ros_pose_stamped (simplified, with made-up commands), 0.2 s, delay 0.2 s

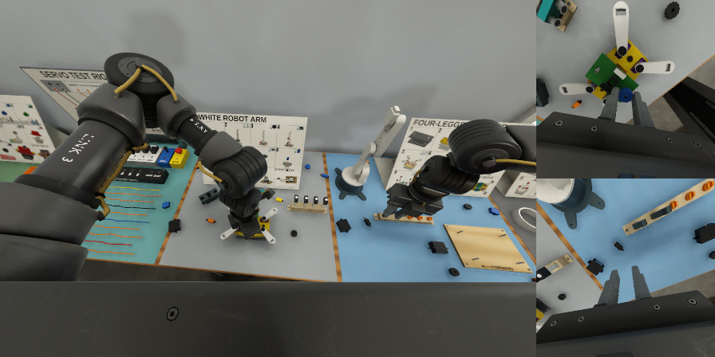R 356 -393 945, 0 0 -100, -32 -95 0, 23. L 322 64 908, 0 0 -100, -91 -42 0, 24. Base. Head 0 55. Camera 122 0 1470, 57 0 -82, 0 -100 0
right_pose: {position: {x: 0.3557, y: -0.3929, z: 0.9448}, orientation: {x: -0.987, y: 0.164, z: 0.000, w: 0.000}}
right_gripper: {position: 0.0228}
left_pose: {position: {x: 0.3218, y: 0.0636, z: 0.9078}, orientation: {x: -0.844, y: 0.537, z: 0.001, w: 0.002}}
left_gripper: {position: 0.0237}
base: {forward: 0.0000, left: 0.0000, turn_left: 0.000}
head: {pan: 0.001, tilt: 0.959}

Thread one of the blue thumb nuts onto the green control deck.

right_pose: {position: {x: 0.3559, y: -0.3928, z: 0.9447}, orientation: {x: -0.987, y: 0.164, z: 0.001, w: 0.000}}
left_pose: {position: {x: 0.3220, y: 0.0635, z: 0.9070}, orientation: {x: -0.599, y: 0.801, z: -0.001, w: 0.000}}
left_gripper: {position: 0.0000}
